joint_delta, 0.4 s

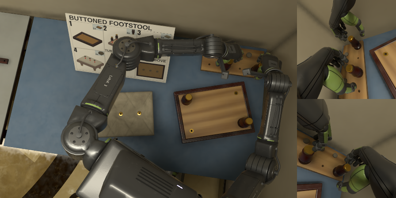R joints 50 18 -37 70 33 -68 10, 652 -152 137, 2 -1 -100, 96 29 2, 59, tips 15 10 124, 21 83 125, 5 83 125, -12 84 122, -28 86 110. L joints 75 14 -87 67 67 -48 18, 605 -27 142, -1 -1 -100, -77 64 0, 59, tips 15 -10 124, 21 -84 126, 4 -83 126, -12 -84 122, -28 -85 109. Torso joints 454. Base. Camera 129 47 1236, 15 10 -98, 55 -83 0

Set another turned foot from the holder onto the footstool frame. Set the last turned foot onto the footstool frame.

R581467483300604569339499t500499500i500500500m500501500r500500500l500500500 L494438492402462506553499t500500500i500500500m500499500r500500500l500500500 B500500500
